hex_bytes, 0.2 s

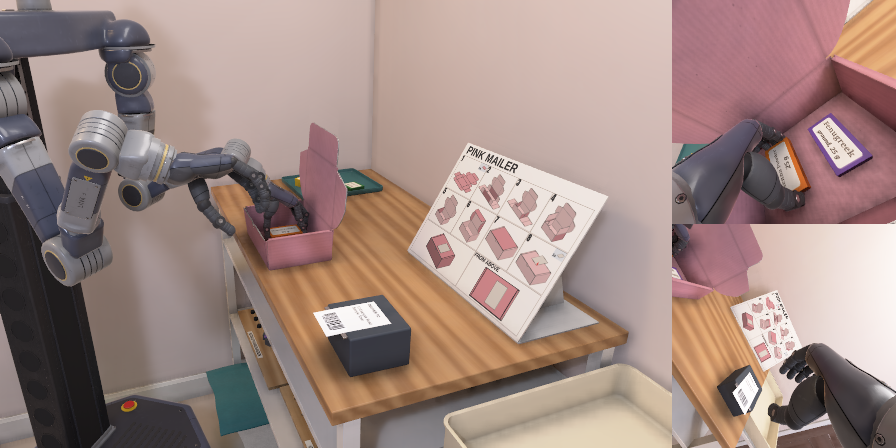R -148 311 796, 56 82 -14, 70 -37 61, 47, tips 15 16 124, 21 78 126, 4 78 126, -13 78 122, -28 81 109. L -134 543 1279, 0 100 0, -93 0 -36, 80, tips 15 -1 125, 21 -97 127, 4 -95 125, -13 -95 121, -27 -95 107. Base. Camera 1419, 0 38 93, 100 0 0

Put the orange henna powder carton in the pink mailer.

800800800800800800836800800800800800800800800800800800800800800800801804853800800800526800800800800800800800800800800800800800800800800800800
